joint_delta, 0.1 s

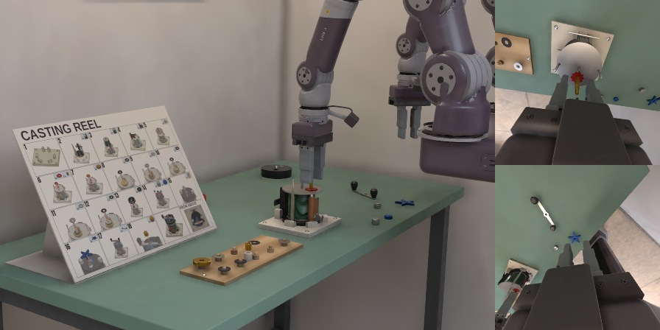R joints 11 10 22 127 1 22 33, 325 -241 1022, -1 1 -100, -71 -71 0, 23. L joints -10 20 32 105 0 22 10, 393 131 970, 0 0 -100, 0 -100 0, 36. Torso joints 790. Base. Camera -420 1584 1348, 55 -81 -21, -83 -56 1

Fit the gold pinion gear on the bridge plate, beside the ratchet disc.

R500500500500500500501500 L514458477518500549469490 B500500500
